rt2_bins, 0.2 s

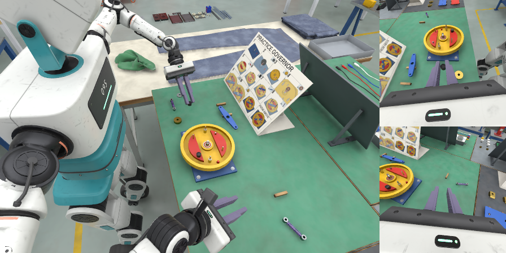R 500 -252 156, 69 40 -61, 50 -87 0, 27. L 389 229 113, 28 -71 -64, -93 -38 1, 17. Base. Camera 359 -446 735, 3 65 -76, 100 -5 0

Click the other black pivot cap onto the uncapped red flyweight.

0 128 128 128 128 128 128 202 149 98 129 128 128 128 254 128 128 128
